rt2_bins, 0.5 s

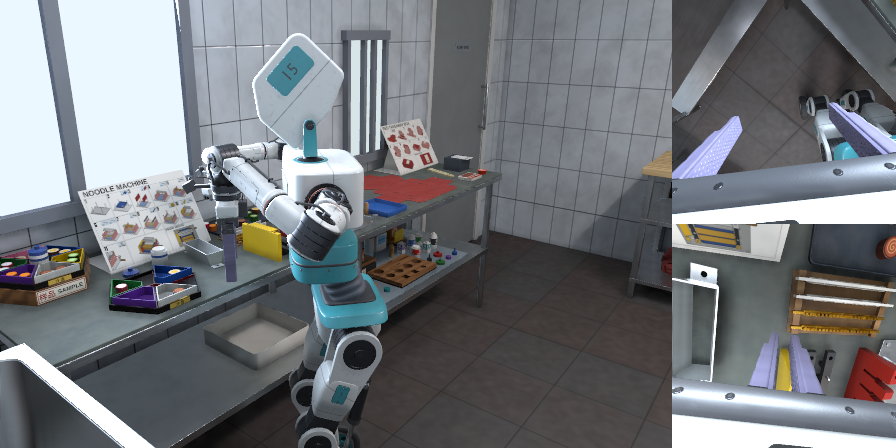R 332 -441 963, -15 -11 -98, -77 -61 19, 16. L 300 320 1106, 0 0 -100, 0 -100 0, 128. Base. Camera 250 1572 1626, -15 -93 -32, -99 16 0

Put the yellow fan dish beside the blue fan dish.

0 69 52 124 135 120 131 222 128 128 128 128 128 128 0 128 128 128
